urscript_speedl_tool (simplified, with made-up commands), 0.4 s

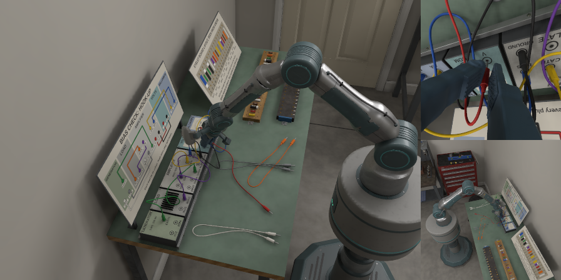R -87 1238 1136, -30 91 30, -78 -5 -63, 10. Base. Camera 1328, -4 73 68, 100 5 0

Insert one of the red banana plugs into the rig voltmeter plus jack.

speedl(in_tool([0.017, -0.003, 0.033, 0.00, 0.00, 0.00]), a=5)
rq_move(255)
set_base([0.000, 0.000, 0.000])
